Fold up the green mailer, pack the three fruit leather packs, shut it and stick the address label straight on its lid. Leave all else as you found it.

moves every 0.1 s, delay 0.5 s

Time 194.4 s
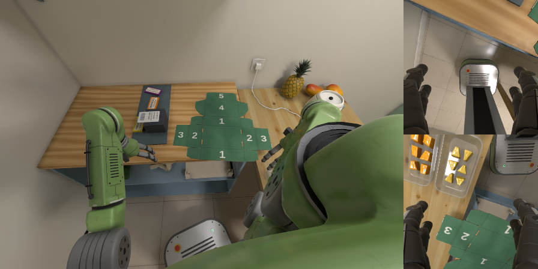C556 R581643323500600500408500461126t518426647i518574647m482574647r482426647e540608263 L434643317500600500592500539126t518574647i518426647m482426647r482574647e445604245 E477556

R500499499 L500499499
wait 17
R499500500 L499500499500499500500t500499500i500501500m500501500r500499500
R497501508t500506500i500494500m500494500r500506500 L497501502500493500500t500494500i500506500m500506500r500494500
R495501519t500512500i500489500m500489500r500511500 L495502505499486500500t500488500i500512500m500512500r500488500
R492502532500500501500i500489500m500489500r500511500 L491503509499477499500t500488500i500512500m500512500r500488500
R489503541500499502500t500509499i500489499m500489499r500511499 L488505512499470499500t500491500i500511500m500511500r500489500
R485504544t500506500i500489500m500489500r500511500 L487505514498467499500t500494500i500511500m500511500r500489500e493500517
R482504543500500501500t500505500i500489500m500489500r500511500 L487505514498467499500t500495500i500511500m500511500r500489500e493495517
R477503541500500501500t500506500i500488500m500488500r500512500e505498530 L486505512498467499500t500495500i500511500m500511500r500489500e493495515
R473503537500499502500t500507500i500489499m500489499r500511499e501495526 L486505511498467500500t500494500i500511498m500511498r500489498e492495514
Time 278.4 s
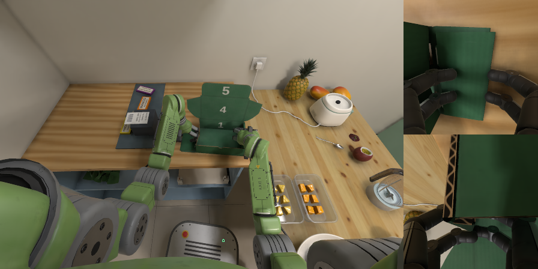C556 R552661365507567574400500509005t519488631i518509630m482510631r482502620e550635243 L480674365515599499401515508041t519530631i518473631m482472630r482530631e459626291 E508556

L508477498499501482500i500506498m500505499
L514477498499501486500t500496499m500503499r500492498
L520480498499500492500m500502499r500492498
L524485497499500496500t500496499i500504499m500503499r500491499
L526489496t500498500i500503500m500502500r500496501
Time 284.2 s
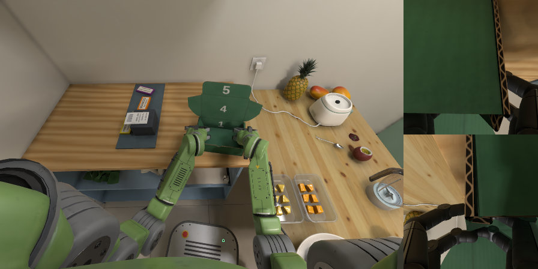C555 R551660365507567574400500509005t519489631i518510630m482510631r482502620e549635244 L496663371507566574400501508021t518520629i518483630m482490628r482515628e455639258 E508556

Li500506497
Ri501493496r500491510
hold
R501502500 L497504499499500501500
R503505500 L495509498499500502500
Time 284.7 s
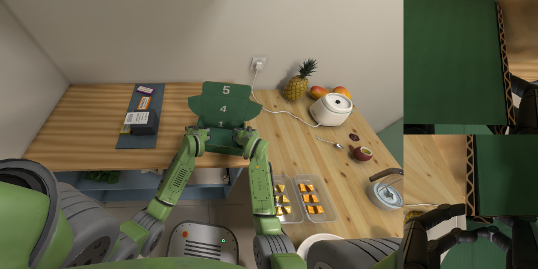C556 R551660365507567574400500509005t519489631i518510630m482510631r482502620e549635243 L496663370507566575400502508019t518520629i518485630m482491628r482516629e455639257 E508556

L495512498
L496514499m500501499
L496513500m500502499
L496509500499500501500
hold
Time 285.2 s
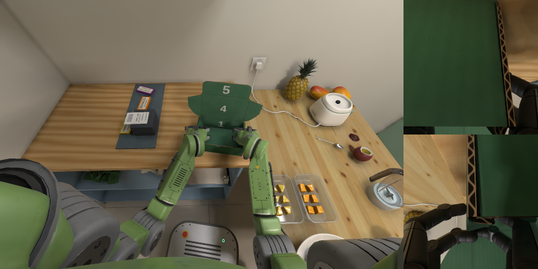C556 R551660365507566575400500509005t519489631i518510630m482510632r482502620e549635243 L496664371507566575400501508019t518520629i518485630m482490628r482516629e456639258 E508556

hold
R500500501500500500500 L500500501500500500500
hold
hold
Li500505498
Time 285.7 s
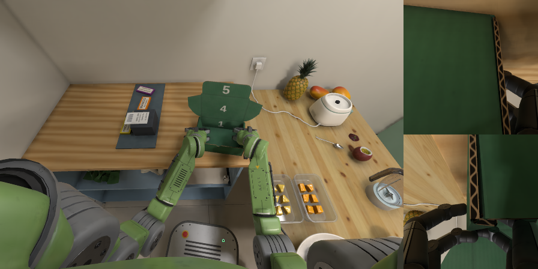C555 R551661366507566575400500509005t519489631i518511630m482511632r482502620e549636244 L495667371506567574400500508018t518520629i518485629m482488628r482515628e455639258 E508556

hold
Rt499503498i501492495
hold
hold
R501502498 L498502498
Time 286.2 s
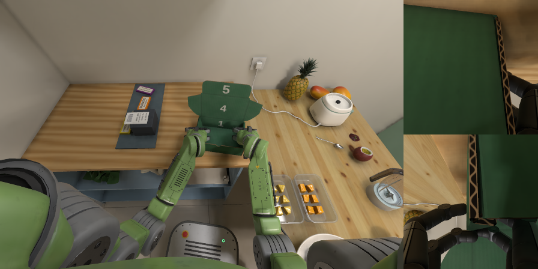C556 R551660365507566575400500509005t519489631i518510630m482511632r482502621e549635243 L495667370506567574400500507018t518520629i518486629m482489628r482516629e456639258 E508556

R503505497499500500500 L496505498501501500500
R503506497 L496506498
Ri501493495 L496507498
Ri501492495
Ri501492495
L497501498
L497491498
L497487499
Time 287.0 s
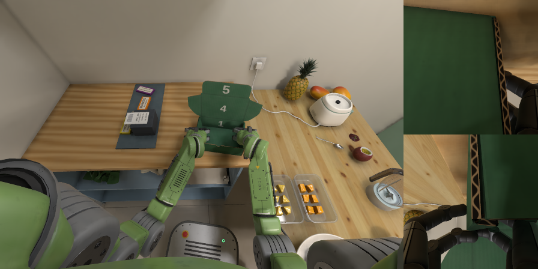C556 R551660365507566575400500509005t518489631i518511630m482511632r482502621e550636243 L495667370506567574400500508018t518520629i518486630m482488628r482515629e455639257 E508556

hold
L498496500
hold
hold
hold
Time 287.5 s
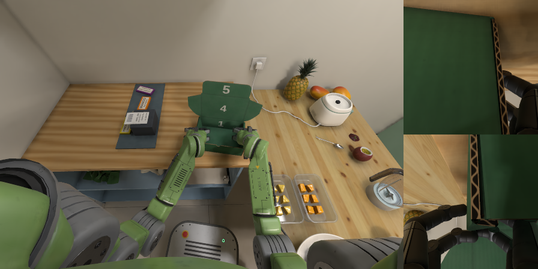C556 R552660365507566575400500509005t518489631i518511630m482511632r482502620e550636243 L495666370506568574400500508018t518520629i518485630m482487629r482515628e456639257 E508556

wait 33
Rt501503499i499492495r499491510
Ri499492495r499491510
Ri499492495r499491510
Ri499492495r499491509
Ri499492495r499491509
Ri499492495r499491509
Ri499492495r499491510
Ri499492495r499491510
Ri499492495r499491510
Ri499492495r499491510
Ri499492495r499491510
hold
